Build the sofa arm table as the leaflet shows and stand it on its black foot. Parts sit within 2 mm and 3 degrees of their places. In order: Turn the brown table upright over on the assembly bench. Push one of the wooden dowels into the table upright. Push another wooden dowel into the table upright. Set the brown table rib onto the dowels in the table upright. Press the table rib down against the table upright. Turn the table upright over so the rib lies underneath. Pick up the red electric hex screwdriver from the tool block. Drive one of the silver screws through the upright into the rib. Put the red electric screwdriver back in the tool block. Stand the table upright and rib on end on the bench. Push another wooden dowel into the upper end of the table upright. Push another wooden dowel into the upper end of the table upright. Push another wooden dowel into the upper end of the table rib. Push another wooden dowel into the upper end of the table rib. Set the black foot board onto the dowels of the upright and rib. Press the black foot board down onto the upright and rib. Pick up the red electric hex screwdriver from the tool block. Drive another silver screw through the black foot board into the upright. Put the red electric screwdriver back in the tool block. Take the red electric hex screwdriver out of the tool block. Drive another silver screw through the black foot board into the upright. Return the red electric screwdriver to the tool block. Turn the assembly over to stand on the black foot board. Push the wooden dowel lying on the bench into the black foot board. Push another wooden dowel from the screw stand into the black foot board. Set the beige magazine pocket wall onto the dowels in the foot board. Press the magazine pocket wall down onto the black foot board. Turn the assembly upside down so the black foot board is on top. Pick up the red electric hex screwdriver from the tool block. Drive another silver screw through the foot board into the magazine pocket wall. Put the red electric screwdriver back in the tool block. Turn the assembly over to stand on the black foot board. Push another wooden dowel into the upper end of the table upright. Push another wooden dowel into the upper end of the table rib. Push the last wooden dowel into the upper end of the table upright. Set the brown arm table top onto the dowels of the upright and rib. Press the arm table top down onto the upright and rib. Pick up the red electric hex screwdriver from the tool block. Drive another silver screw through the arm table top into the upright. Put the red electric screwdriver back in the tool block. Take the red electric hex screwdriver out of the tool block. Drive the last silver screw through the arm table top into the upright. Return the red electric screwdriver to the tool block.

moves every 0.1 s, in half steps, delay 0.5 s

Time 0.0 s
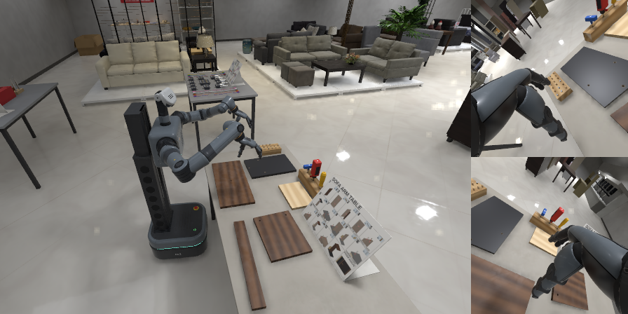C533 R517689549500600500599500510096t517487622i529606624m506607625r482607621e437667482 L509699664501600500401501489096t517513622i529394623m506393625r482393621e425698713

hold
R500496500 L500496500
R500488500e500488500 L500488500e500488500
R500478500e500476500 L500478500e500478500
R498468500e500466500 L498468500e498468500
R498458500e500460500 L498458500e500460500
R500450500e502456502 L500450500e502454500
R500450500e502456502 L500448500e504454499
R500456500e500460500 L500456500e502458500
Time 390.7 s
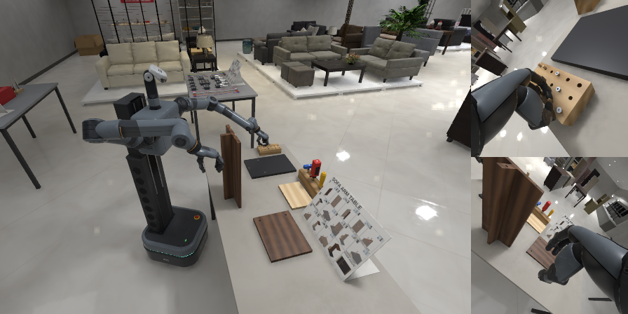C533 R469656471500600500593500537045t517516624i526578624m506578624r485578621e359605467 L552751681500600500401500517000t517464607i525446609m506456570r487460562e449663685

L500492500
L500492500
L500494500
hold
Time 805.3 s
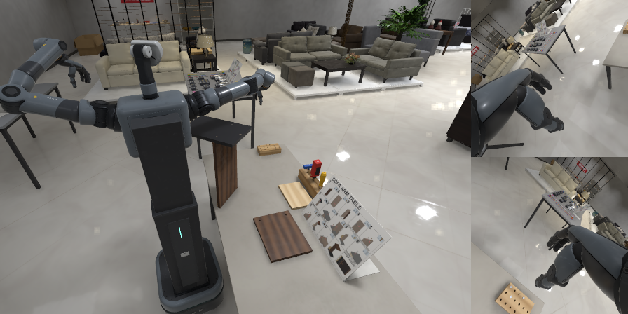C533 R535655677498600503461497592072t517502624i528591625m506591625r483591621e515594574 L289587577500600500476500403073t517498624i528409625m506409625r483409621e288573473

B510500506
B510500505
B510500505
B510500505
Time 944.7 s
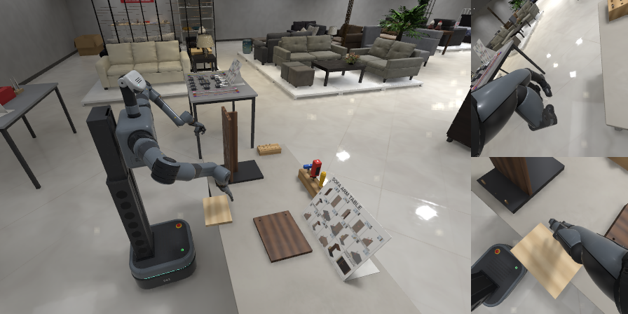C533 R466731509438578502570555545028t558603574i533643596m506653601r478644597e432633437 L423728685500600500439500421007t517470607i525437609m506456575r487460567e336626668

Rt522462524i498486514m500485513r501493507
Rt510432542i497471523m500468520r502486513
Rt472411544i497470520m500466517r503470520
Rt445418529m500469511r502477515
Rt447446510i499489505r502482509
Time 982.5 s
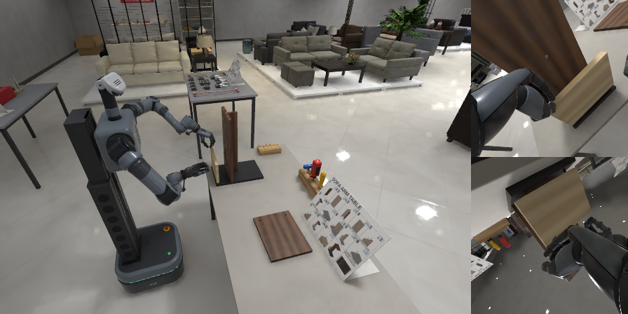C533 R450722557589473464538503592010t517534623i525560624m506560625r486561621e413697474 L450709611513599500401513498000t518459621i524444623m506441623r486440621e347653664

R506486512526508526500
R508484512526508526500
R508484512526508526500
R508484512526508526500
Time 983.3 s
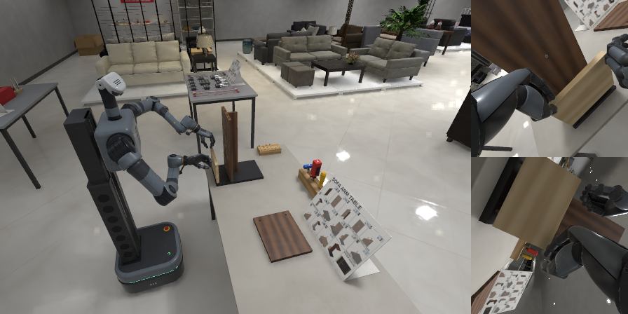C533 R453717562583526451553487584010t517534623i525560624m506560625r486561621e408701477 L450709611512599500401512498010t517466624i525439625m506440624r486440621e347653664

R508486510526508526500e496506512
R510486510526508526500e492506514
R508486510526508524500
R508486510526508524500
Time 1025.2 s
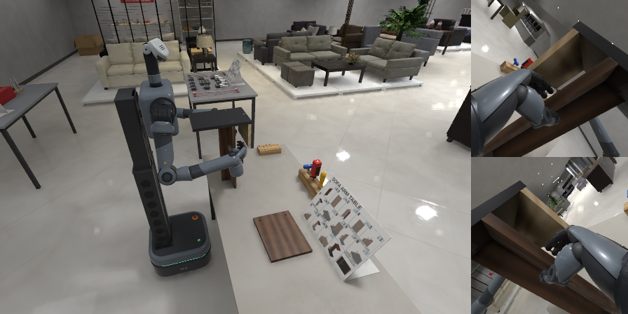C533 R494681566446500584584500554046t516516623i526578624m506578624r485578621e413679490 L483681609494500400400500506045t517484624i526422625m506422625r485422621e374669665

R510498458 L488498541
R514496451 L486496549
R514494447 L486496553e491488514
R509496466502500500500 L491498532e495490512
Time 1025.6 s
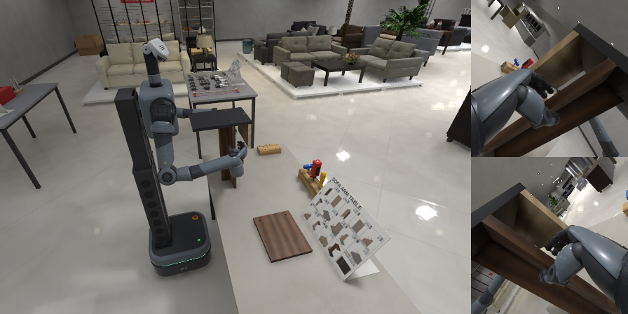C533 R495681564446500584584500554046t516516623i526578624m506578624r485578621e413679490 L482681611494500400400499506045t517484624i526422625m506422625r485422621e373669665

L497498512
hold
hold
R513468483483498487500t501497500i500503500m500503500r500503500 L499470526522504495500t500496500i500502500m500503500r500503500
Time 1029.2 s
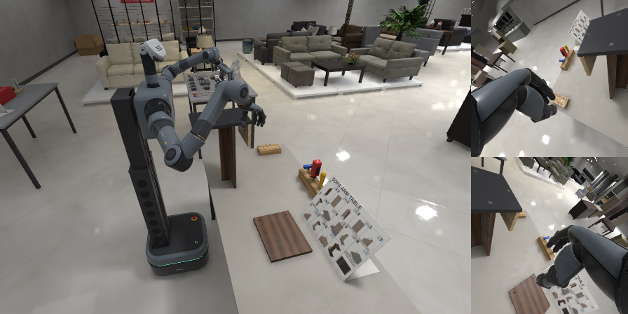C533 R514620504500600500570500572064t517507623i527587624m506587624r484587621e442629451 L481620670500600500409500540010t517466623i525440625m506440625r486439621e377607694

B473502427
B472502424
B471502421
B470502419
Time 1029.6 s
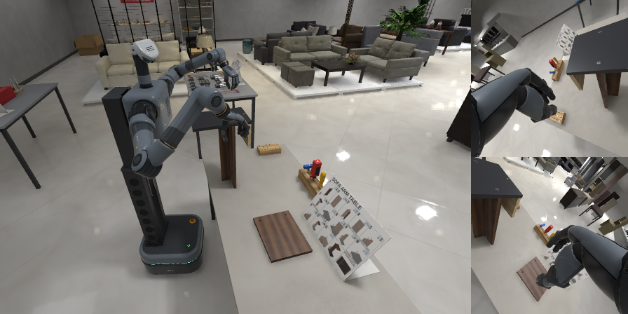C533 R492620480500600500581500558064t517507623i527587624m506587624r484587621e413628441 L490620649500600500418500557010t517466623i525440625m506440625r486439621e391606691

B470502419
B470503419
B471502420
B472502424
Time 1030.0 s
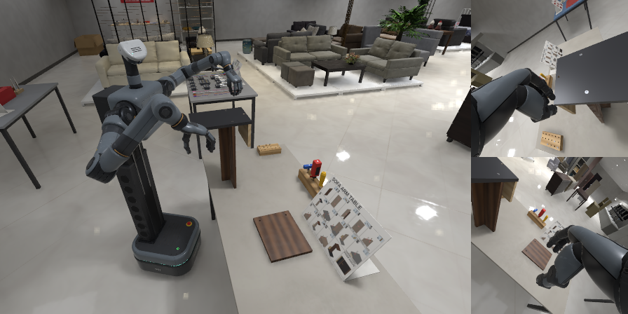C533 R457620454500600500592500538064t517507623i527587624m506587624r484587621e373628435 L494620619500600500433500574010t517466623i525440625m506440625r486439621e407606684

B473502428
B474502430
B477502435
B478502441
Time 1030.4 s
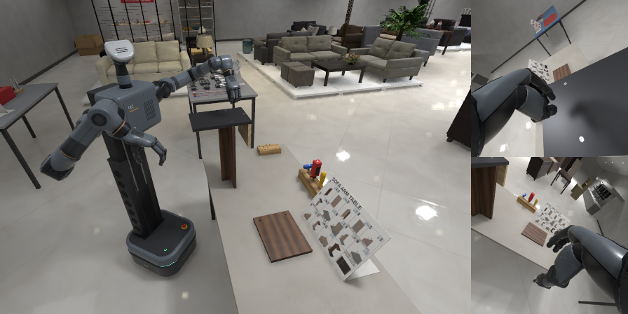C533 R414620437500600500599500514064t517507623i527587624m506587624r484587621e328628439 L491620587500600500453500589010t517466623i525440625m506440625r486439621e423606672

L502500501 B481502448
B483501455
B486501462
R506500501 B488501468
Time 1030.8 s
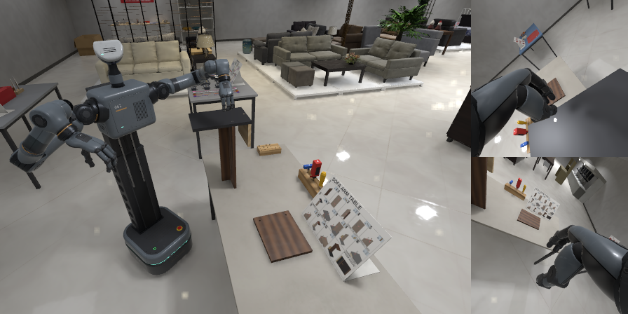C533 R373620431500600500600500492064t517507623i527587624m506587624r484587621e289628453 L481620560500600500474500597010t517466623i525440625m506440625r486439621e434606657

B491501476
R503500499 L502500501 B495501484
R503500499
R504500499 L504502499 B502501498
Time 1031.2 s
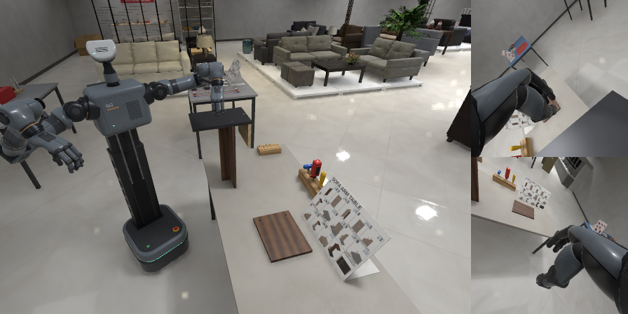C533 R344620432500600500597500476064t517507623i527587624m506587624r484587621e263628468 L471620543500600500489500599010t517466623i525440625m506440625r486439621e440606645

B508501499
B516501499
B524501498
B531501496
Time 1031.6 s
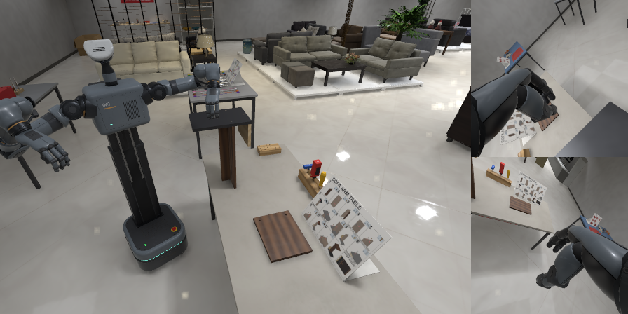C533 R333620434500600500595500470064t517507623i527587624m506587624r484587621e252628476 L467620537500600500496500600010t517466623i525440625m506440625r486439621e442606640

B537500494
B544500495
B549500496
B554500498
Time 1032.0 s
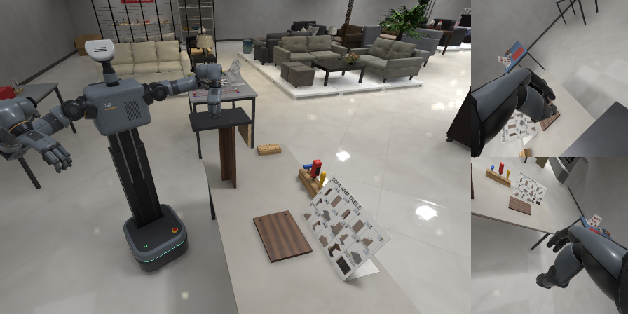C533 R338619431500600500596500471064t517507623i527587624m506587624r484587621e255628473 L470620536500600500495500600010t517466623i525440625m506440625r486439621e444607638

B558500498
B562499498
B566499499
B568499500
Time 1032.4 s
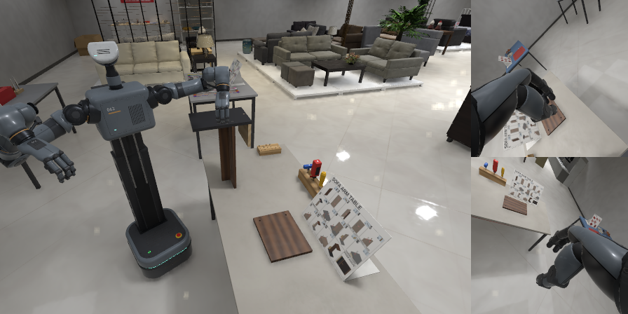C533 R349620417500600500596500471064t517507623i527587624m506587624r484587621e265628460 L481620522500600500495500600010t517466623i525440625m506440625r486439621e454607626

B570499502
B570499502
B572499503
B571500504
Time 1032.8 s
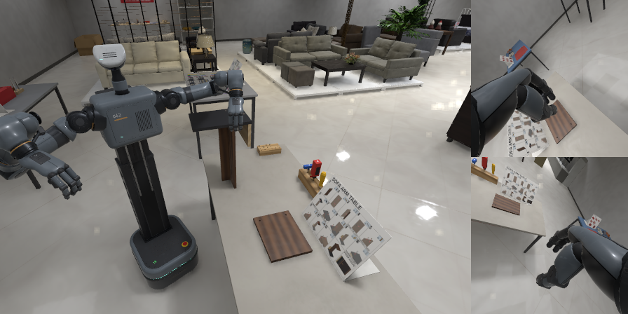C533 R366620396500600500596500471064t517507623i527587624m506587624r484587621e281628440 L498620501500600500494500600010t517466623i525440625m506440625r486439621e470607606

B568500504
B566500503
B564500502
B560500503
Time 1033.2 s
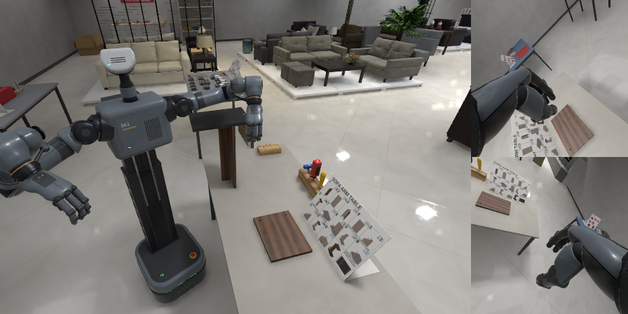C533 R386620372500600500596500472064t517507623i527587624m506587624r484587621e301628416 L517620477500600500494500600010t517466623i525440625m506440625r486439621e489607583

B555500503
B551500502
B545500502
B539500502
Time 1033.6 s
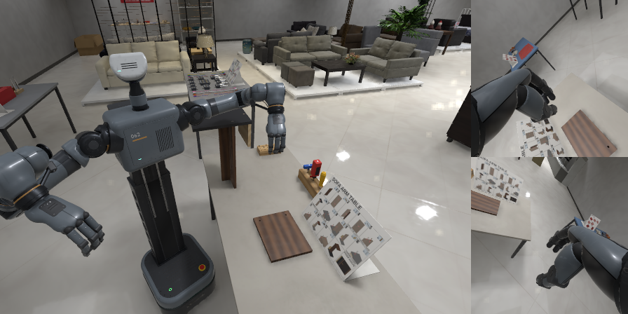C533 R406620348500600500596500473064t517507623i527587624m506587624r484587621e321628391 L537620455500600500493500600010t517466623i525440625m506440625r486439621e507607560

B533500501
L496498505 B526500501
B519500501
B512500501
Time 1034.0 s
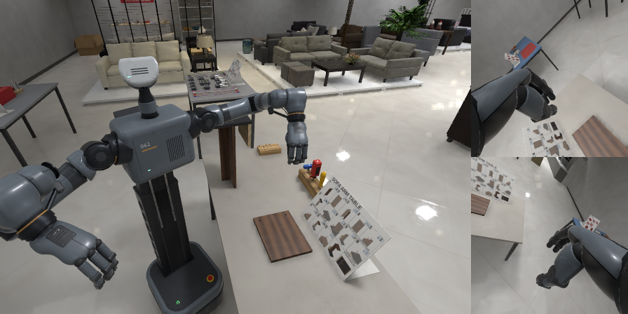C533 R424620328500600500596500473064t517507623i527587624m506587624r484587621e341628368 L554620436500600500492500600010t517466623i525440625m506440625r486439621e526607538

B505500501
B501500503
B500500507
B500500514
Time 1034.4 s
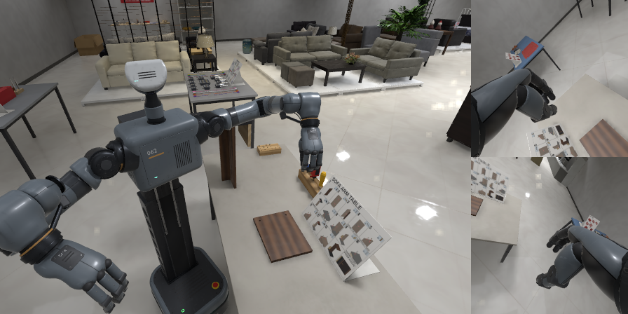C533 R432620319500600500596500474064t517507623i527587624m506587624r484587621e347628360 L561620428500600500492500600010t517466623i525440625m506440625r486439621e532607530

B500500520
B501500525
R504500500 L504500502500498500500 B501500529
L501500503 B501500533
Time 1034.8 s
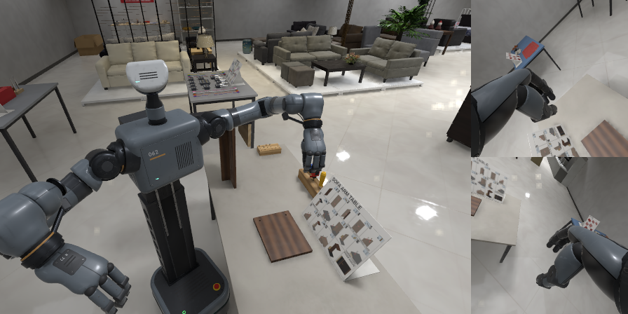C533 R434620318500600500597500474064t517507623i527587624m506587624r484587621e350628357 L562620427500600500491500600010t517466623i525440625m506440625r486439621e534607529

B501500538
R499498502 B502500542
B502500546
R502500501500498500500 L502500501 B502500551
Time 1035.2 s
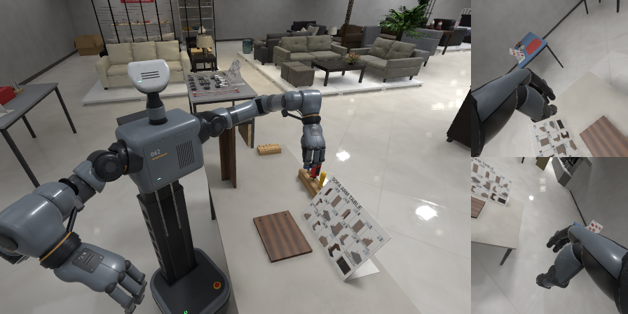C533 R443620319500600500598500480064t517507623i527587624m506587624r484587621e356628354 L565620436500600500485500599010t517466623i525440625m506440625r486439621e531607534

R502500501 B502500555
B502500559
B502500563
B502500567
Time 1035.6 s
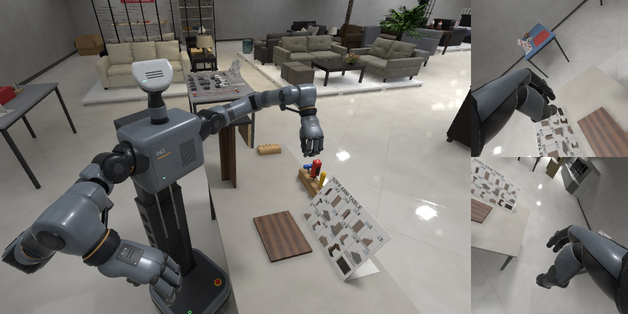C533 R461620323500600500600500492064t517507623i527587624m506587624r484587621e370628347 L568620453500600500473500596010t517466623i525440625m506440625r486439621e522607546

R501500501 L500500503 B503500570
B503500572
B503500576
B502500578
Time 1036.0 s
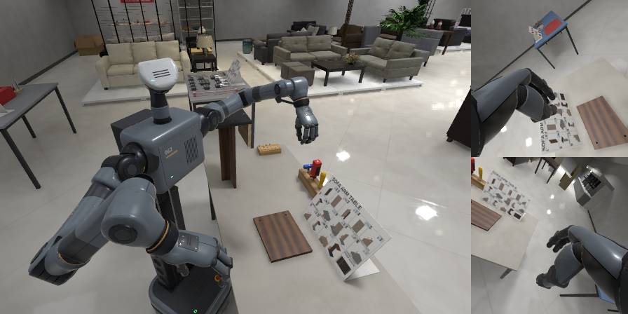C533 R486620331500600500600500510064t517507623i527587624m506587624r484587621e391628339 L569620478500600500457500590010t517466623i525440625m506440625r486439621e509607561

B503500580
B503500582
B503500583
B503500585
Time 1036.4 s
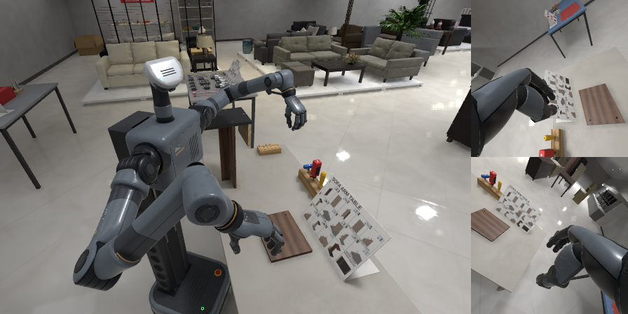C533 R514620348500600500595500531064t517507623i527587624m506587624r484587621e419628336 L564620510500600500438500579010t517466623i525440625m506440625r486439621e487607577

L498500501 B503500586
B503500587
B503500586
B503500586
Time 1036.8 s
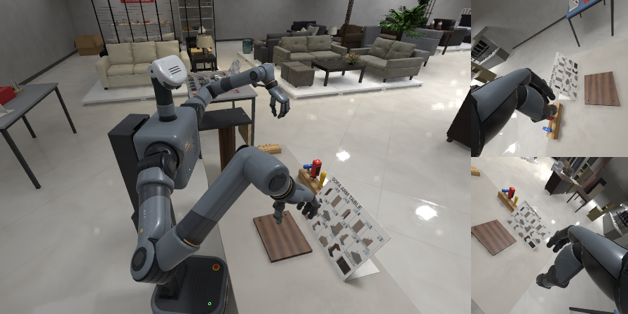C533 R544620378500600500583500556064t517507623i527587624m506587624r484587621e460628341 L547620547500600500419500559010t517466623i525440625m506440625r486439621e452607592

B503500586
B503500586
B503500584
B503500582
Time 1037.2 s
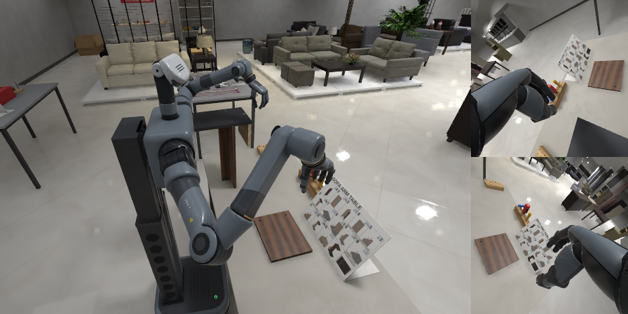C533 R562620408500600500568500573064t517507623i527587624m506587624r484587621e484628350 L526620573500600500408500539010t517466623i525440625m506440625r486439621e427607595

B503500581
B503500580
B503500577
B503500574
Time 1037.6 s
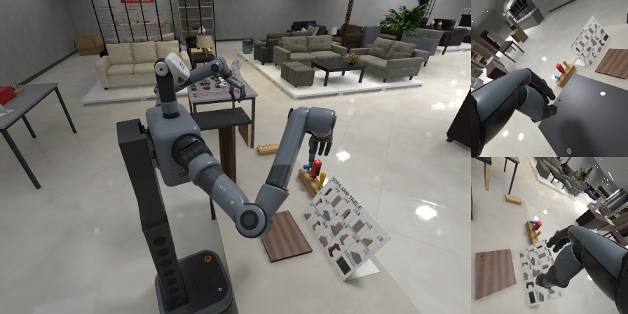C533 R573620446500600500547500588064t517507623i527587624m506587624r484587621e513628370 L496620596500600500401500514010t517466623i525440625m506440625r486439621e395607592

B503500571
B503500568
L501500498 B503500565
B502500561
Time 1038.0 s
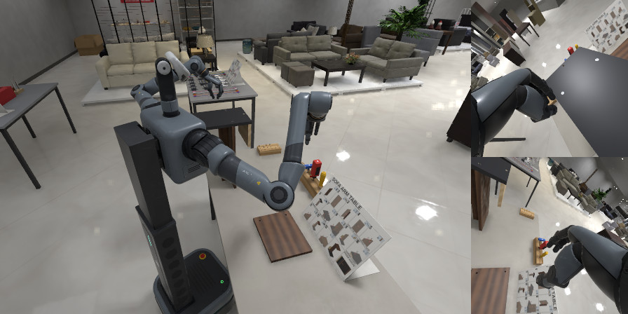C533 R574620483500600500524500597064t517507623i527587624m506587624r484587621e535628395 L463620610500600500401500489010t517466623i525440625m506440625r486439621e365607581

B502500557
R500498497 L501498498 B502500552
B502500548
R501500499 B502500544
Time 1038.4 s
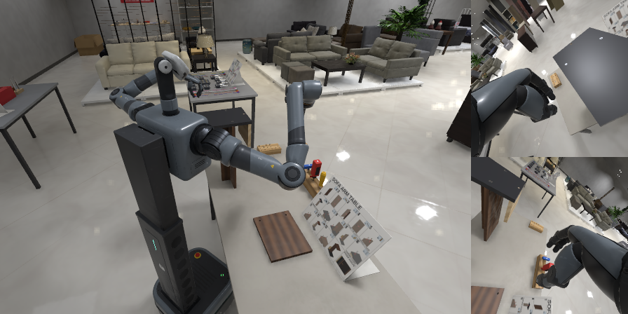C533 R568620515500600500503500600064t517507623i527587624m506587624r484587621e548628421 L432620616500600500405500469010t517466623i525440625m506440625r486439621e343607566

B502500540
B501500534
B501500529
R500500497 B501500524
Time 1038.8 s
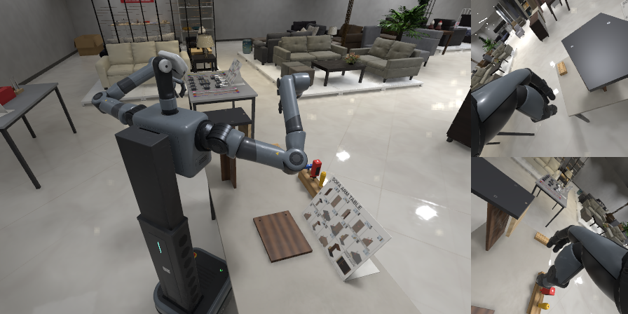C533 R558620539500600500486500599064t517507623i527587624m506587624r484587621e555628444 L408620615500600500412500453010t517466623i525440625m506440625r486439621e327607551

B501500520
R502500499 L503500500 B500500515
R503500498 B500500509
B500500504
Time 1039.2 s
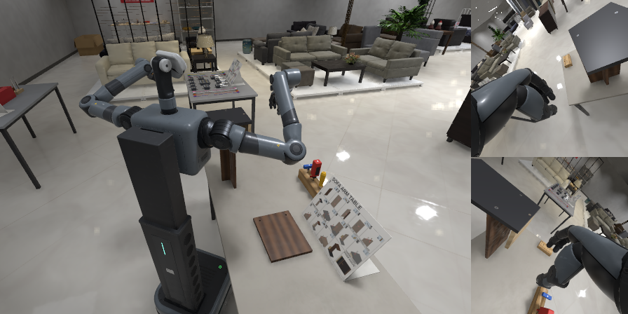C533 R548620555500600500473500596064t517507623i527587624m506587624r484587621e557628464 L389620612500600500418500442010t517466623i525440625m506440625r486439621e316607536

L502498499
R500500500
hold
hold
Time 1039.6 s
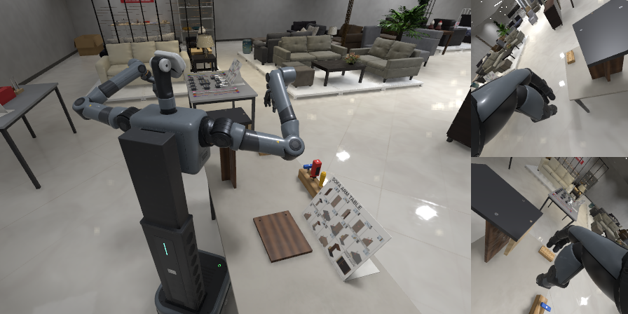C533 R544620561500600500469500595064t517507623i527587624m506587624r484587621e557628469 L383620610500600500421500438010t517466623i525440625m506440625r486439621e314607531

E499500
E486498
E458494
E428490
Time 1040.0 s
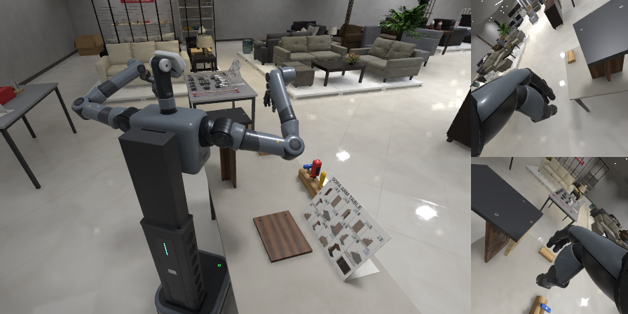C533 R544620561500600500469500595064t517507623i527587624m506587624r484587621e557628470 L383620610500600500421500438010t517466623i525440625m506440625r486439621e313607531

E408487
E408487
E430490
hold
hold
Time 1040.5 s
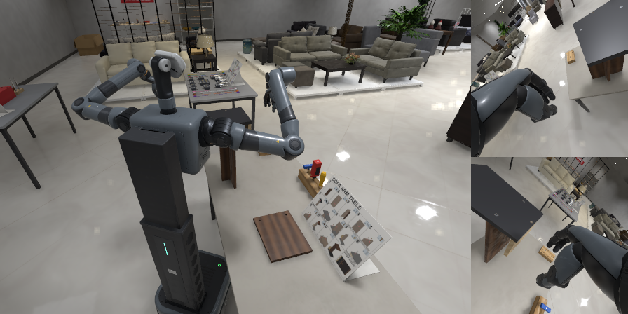C533 R544620561500600500469500595064t517507623i527587624m506587624r484587621e557628470 L383620610500600500421500438010t517466623i525440625m506440625r486439621e313607531

hold
hold
hold
hold
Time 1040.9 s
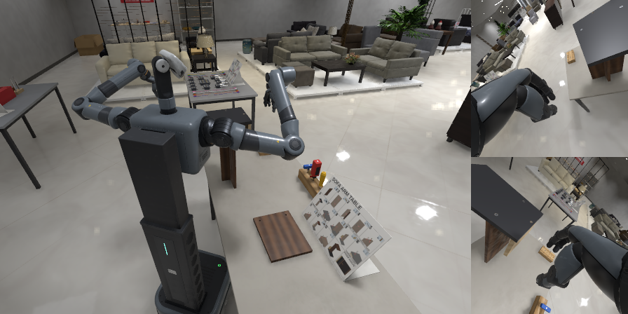C533 R544620561500600500469500595064t517507623i527587624m506587624r484587621e557628470 L383620610500600500421500438010t517466623i525440625m506440625r486439621e313607531

hold
R524526501500516500500 L498500499
R552550499500532500500 L500500500
R563560498500538500500
R563560498500538500500
R561560499500538500500
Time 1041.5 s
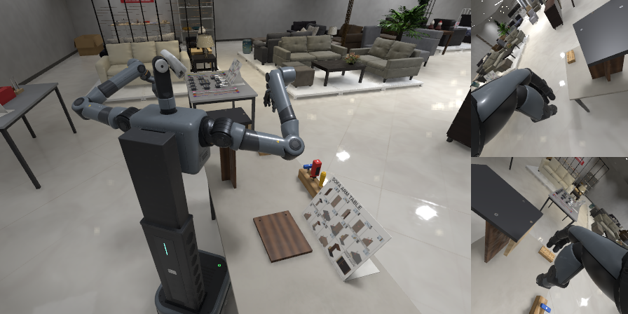C533 R544620561500600500469500595064t517507623i527587624m506587624r484587621e557628470 L383620610500600500421500438010t517466623i525440625m506440625r486439621e313607531

R560560501498538499500
R560560501498538499500
R560560501499538497500
R560558501501538498500
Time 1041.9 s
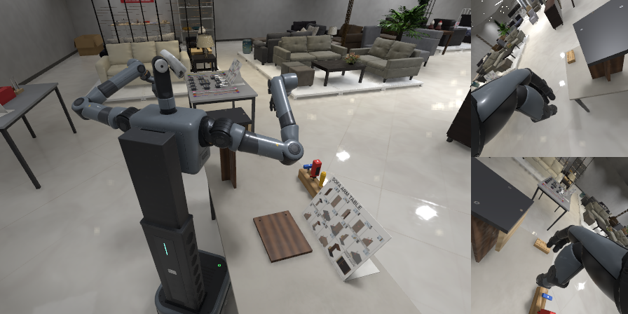C533 R553628561500600500487500599064t517507623i527587624m506587624r484587621e555632465 L383620610500600500421500438010t517466623i525440625m506440625r486439621e313607531

R561560499501538498500
R561560499500538500500
R558560500500536500500
R560560501499536497500
